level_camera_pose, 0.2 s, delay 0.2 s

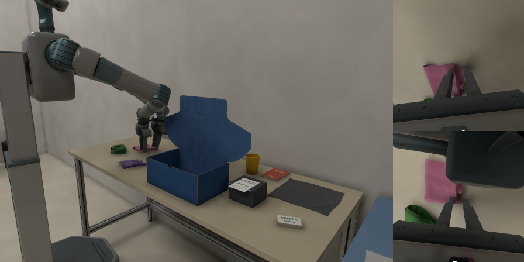R -348 501 1632, -11 96 27, 62 28 -73, 28. L -279 501 1691, -24 96 15, 63 27 -73, 29. Base. Camera 528, 0 23 97, 100 0 0
R413625658489596527562528427028 L430625673476596515563527427029 B500500500

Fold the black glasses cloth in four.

R410615658499599516564513425035 L431616677486599505564513425035
